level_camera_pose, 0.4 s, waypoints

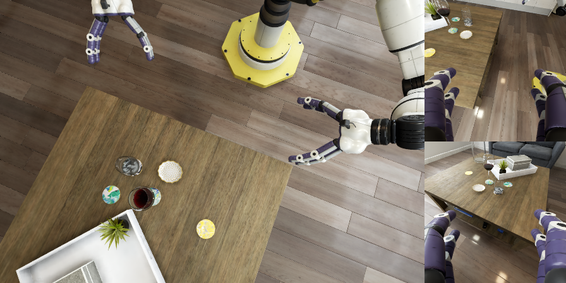R -385 890 557, 4 59 -81, -99 -6 -9, 202, tips 29 -117 235, 29 116 235, -29 116 235, -29 -116 235. L 345 899 232, -71 68 18, 20 -5 98, 202, tips 29 117 235, 29 -117 234, -29 -117 234, -29 117 234. Camera 1592, -1 98 21, 100 1 0
R404723389504559419401494491202t500500500i500500500m500500500r500500500 L586725308429568518520495598202t500500500i500500500m500500500r500500500

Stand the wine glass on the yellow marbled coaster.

R404733389504558419401493491202 L586735308429568518520495598202
